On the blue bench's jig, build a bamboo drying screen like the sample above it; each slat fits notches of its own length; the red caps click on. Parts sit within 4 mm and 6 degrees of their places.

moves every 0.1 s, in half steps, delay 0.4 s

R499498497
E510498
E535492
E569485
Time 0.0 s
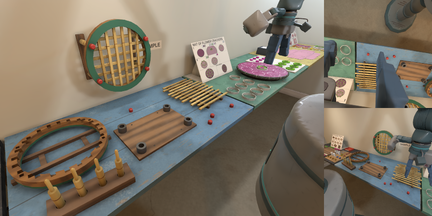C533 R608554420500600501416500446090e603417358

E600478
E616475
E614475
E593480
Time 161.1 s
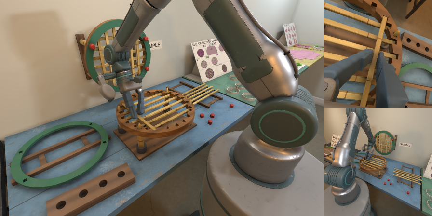C533 R472599386528587458423494436015e516483372

R559454554500518500500
R579466571500528497500
R589478581500536497500
R588488584501542498503
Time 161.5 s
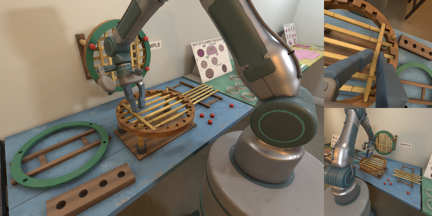C533 R474591388527587458422494437015e519479371

R589492586501546498500
R591498584502546496500
R591502585501544496500
R590506585501544496500
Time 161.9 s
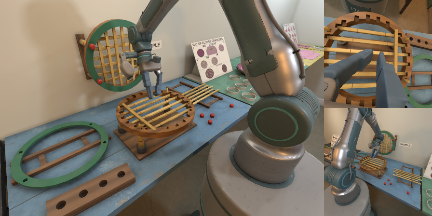C533 R490585404518587453410494456015e531475376

R589508586501544496500
R587510587500544498500
R587514585502546498500
R588518586502546496500
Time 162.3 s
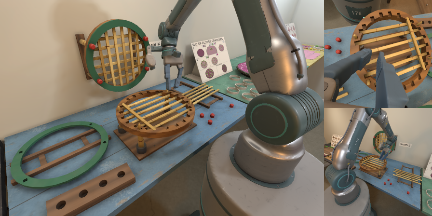C533 R510585423502586450401496489018e544474385

R587520585501544496500
R585524586501544498500
R584526586501546497500
R585530586501546497500
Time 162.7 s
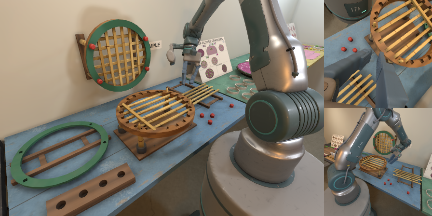C533 R526587440488586451402497519018e556478395

R582538584501542497500
R576544578500536497500
R563552565500524497500
R546556547501514499500
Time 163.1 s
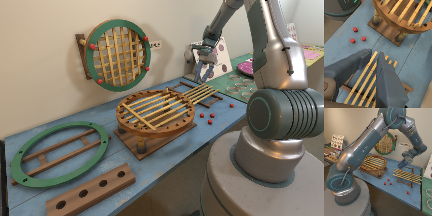C533 R545592459473586457414499551018e569486406

R523548525
R507534507
R499516499
R497504497
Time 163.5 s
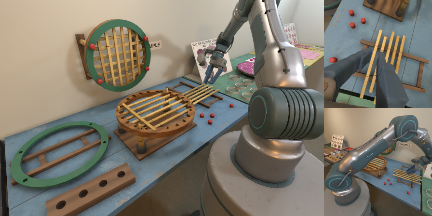C533 R562602476464586464430500572018e580498416

hold
hold
hold
hold
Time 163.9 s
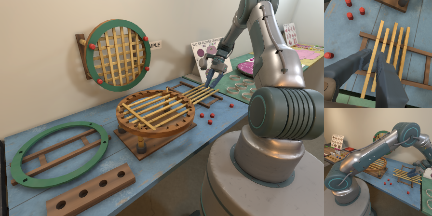C533 R565610479463586466432500573018e582505420

R498498496
R497496494
R496496496
hold
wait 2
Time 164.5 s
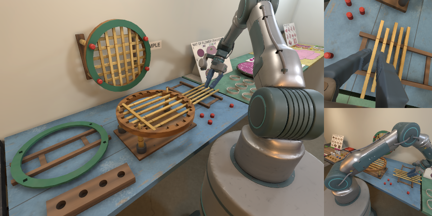C533 R565610479463587466432500573018e582504420

R495510490
R491524486
R490540488
R494548492
R497540494500502500500
